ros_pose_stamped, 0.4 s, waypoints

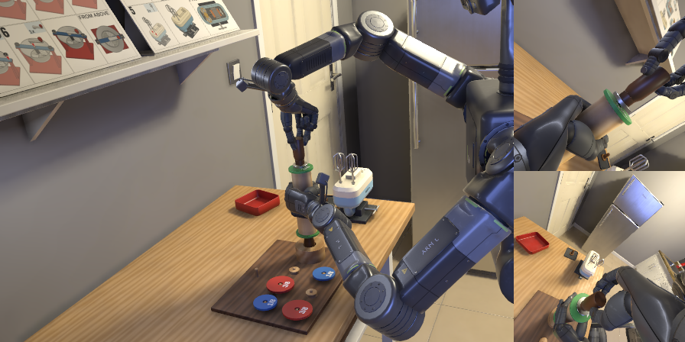R 472 -131 349, 0 -1 -100, -34 -94 0, 22, tips 14 28 124, 24 66 125, 6 65 125, -10 43 56, -22 42 51. L 470 -168 217, -5 -100 0, -100 5 0, 5, tips 15 -31 122, 21 -57 123, 5 -46 120, -12 -52 120, -27 -82 110. Base. Camera 196 1092 751, 29 -89 -35, -96 -26 -12
right_pose: {position: {x: 0.4722, y: -0.1306, z: 0.3487}, orientation: {x: 0.985, y: -0.175, z: 0.001, w: 0.002}}
right_gripper: {position: 0.0224}
right_thumb: {thumb_x: 0.0144, thumb_y: 0.0280, thumb_z: 0.1239}
right_index: {index_x: 0.0240, index_y: 0.0660, index_z: 0.1252}
right_middle: {middle_x: 0.0062, middle_y: 0.0649, middle_z: 0.1248}
right_ring: {ring_x: -0.0102, ring_y: 0.0427, ring_z: 0.0559}
right_little: {little_x: -0.0219, little_y: 0.0418, little_z: 0.0509}
left_pose: {position: {x: 0.4699, y: -0.1675, z: 0.2170}, orientation: {x: 0.488, y: -0.513, z: 0.488, w: 0.511}}
left_gripper: {position: 0.0054}
left_thumb: {thumb_x: 0.0151, thumb_y: -0.0311, thumb_z: 0.1222}
left_index: {index_x: 0.0205, index_y: -0.0574, index_z: 0.1232}
left_middle: {middle_x: 0.0049, middle_y: -0.0456, middle_z: 0.1198}
left_ring: {ring_x: -0.0120, ring_y: -0.0519, ring_z: 0.1197}
left_little: {little_x: -0.0275, little_y: -0.0821, little_z: 0.1095}
base: {forward: 0.0000, left: 0.0000, turn_left: 0.000}

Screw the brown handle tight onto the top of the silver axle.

right_pose: {position: {x: 0.4719, y: -0.1299, z: 0.3486}, orientation: {x: 0.992, y: -0.127, z: -0.005, w: 0.001}}
right_gripper: {position: 0.0220}
right_thumb: {thumb_x: 0.0144, thumb_y: 0.0269, thumb_z: 0.1240}
right_index: {index_x: 0.0240, index_y: 0.0671, index_z: 0.1252}
right_middle: {middle_x: 0.0062, middle_y: 0.0660, middle_z: 0.1248}
right_ring: {ring_x: -0.0105, ring_y: 0.0422, ring_z: 0.0556}
right_little: {little_x: -0.0212, little_y: 0.0411, little_z: 0.0513}
left_pose: {position: {x: 0.4699, y: -0.1656, z: 0.2151}, orientation: {x: 0.489, y: -0.512, z: 0.488, w: 0.510}}
left_gripper: {position: 0.0000}
left_thumb: {thumb_x: 0.0154, thumb_y: -0.0555, thumb_z: 0.1140}
left_index: {index_x: 0.0205, index_y: -0.0474, index_z: 0.1202}
left_middle: {middle_x: 0.0049, middle_y: -0.0416, middle_z: 0.1168}
left_ring: {ring_x: -0.0119, ring_y: -0.0479, ring_z: 0.1182}
left_little: {little_x: -0.0274, little_y: -0.0827, little_z: 0.1095}
base: {forward: -0.0002, left: -0.0001, turn_left: 0.000}
